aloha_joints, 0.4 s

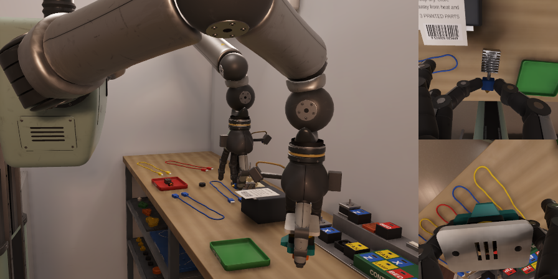R joints 115 52 -119 114 -75 10 84, 484 -285 144, 0 1 -100, 42 91 1, 72, tips 0 -48 145, 23 79 145, 0 42 147, -23 78 145. L joints 120 26 -127 114 -58 16 -89, 478 133 138, 0 0 -100, 12 -99 0, 13, tips 0 16 144, 23 -78 145, 0 -15 146, -23 -77 145. Torso joints 768. Base. Camera 210 -893 431, 18 97 -16, 98 -18 2
[2.099, 0.448, -2.215, 1.996, -1.020, 0.276, -1.555, 0.10, 0.000, 0.016, 0.144, 0.023, -0.078, 0.145, 0.000, -0.015, 0.146, -0.023, -0.077, 0.145, 2.000, 0.906, -2.070, 1.983, -1.315, 0.177, 1.463, 0.57, 0.000, -0.048, 0.145, 0.023, 0.079, 0.145, 0.000, 0.042, 0.147, -0.023, 0.078, 0.145, 0.768, 0.000, 0.000, 0.000]

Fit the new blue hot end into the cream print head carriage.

[2.056, 0.709, -2.211, 1.892, -1.169, 0.247, -1.909, 0.00, 0.000, 0.007, 0.141, 0.023, -0.078, 0.145, 0.000, 0.000, 0.140, -0.023, -0.077, 0.145, 2.000, 0.906, -2.070, 1.983, -1.315, 0.177, 1.463, 0.46, 0.000, -0.037, 0.144, 0.023, 0.078, 0.145, 0.000, 0.023, 0.144, -0.023, 0.078, 0.144, 0.768, 0.000, 0.000, 0.000]
